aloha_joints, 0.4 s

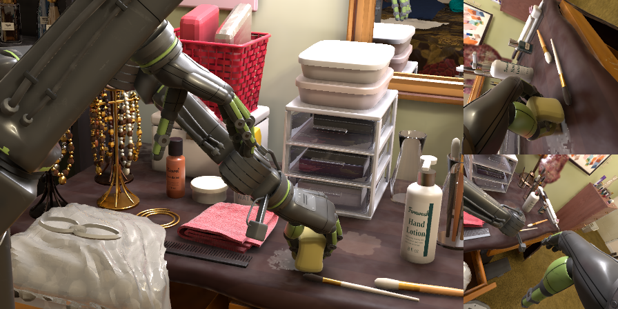R joints 138 5 -102 114 -85 76 -73, 355 67 1113, 0 0 -100, 100 0 0, 96, tips 15 -12 123, 21 106 124, 4 106 125, -13 107 122, -28 104 102. L joints 94 33 -120 96 33 -56 61, 597 189 869, 25 41 -88, -91 40 -7, 23, tips 15 -23 125, 21 -61 125, 4 -61 126, -13 -56 122, -28 -57 109. Torso joints 412. Camera 97 -798 1410, 31 89 -32, 95 -32 2
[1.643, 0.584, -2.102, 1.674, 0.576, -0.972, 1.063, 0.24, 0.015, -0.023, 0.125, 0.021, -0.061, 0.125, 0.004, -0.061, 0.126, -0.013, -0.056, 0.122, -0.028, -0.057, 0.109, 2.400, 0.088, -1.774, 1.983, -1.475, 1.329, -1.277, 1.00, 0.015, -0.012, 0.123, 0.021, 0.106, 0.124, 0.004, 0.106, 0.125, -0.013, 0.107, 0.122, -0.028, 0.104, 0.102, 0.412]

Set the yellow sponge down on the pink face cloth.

[1.689, 0.609, -2.087, 1.714, 0.622, -0.993, 1.025, 0.08, 0.016, -0.027, 0.124, 0.021, -0.060, 0.125, 0.004, -0.060, 0.125, -0.013, -0.056, 0.122, -0.028, -0.057, 0.109, 2.401, 0.088, -1.774, 1.984, -1.475, 1.330, -1.276, 1.00, 0.015, -0.012, 0.123, 0.021, 0.106, 0.124, 0.004, 0.106, 0.125, -0.013, 0.107, 0.122, -0.028, 0.104, 0.102, 0.412]
